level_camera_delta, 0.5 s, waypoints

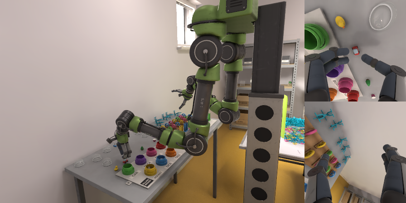R 183 308 1463, -56 43 71, -27 -90 34, 126, tips 0 -75 146, 12 74 147, -12 74 147. L -185 492 921, 0 100 0, -54 0 84, 26, tips 0 22 129, 12 -21 131, -12 -21 131. Base. Camera 532, -1 21 98, 100 6 0

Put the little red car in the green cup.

R500500500i500500500m500500500 L501537503500504500499t500498500i500502500m500502500 B500500500
